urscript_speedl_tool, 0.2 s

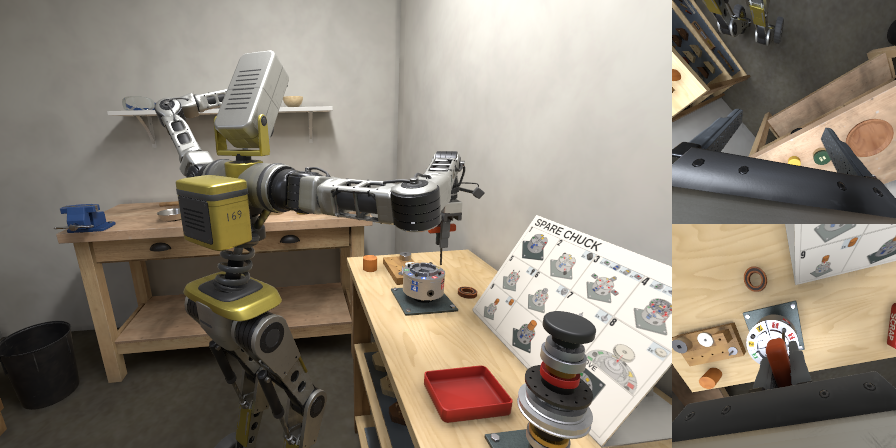R 277 317 883, 1 100 0, 12 0 -99, 15. L -319 98 1386, 0 100 0, -78 0 62, 110. Base. Camera 509, -1 28 96, 100 3 0

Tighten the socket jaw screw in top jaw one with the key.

speedl(in_tool([0.001, 0.000, -0.010, 0.02, 0.00, -2.06]), a=5) # right
rq_move(255) # right
speedl(in_tool([0.000, 0.000, 0.000, 0.00, 0.00, 0.00]), a=5) # left
rq_move(0) # left
set_base([0.000, 0.000, 0.00])
